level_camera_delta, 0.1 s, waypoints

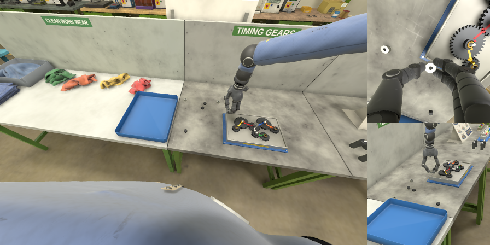R 304 623 568, -1 100 0, 30 1 -96, 16, tips 0 -18 176, 15 19 178, -15 21 178. Base. Camera 713, 0 81 58, 100 0 0

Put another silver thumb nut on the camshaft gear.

R515485486500463500485t500515494i500490496m500487496 B500500500
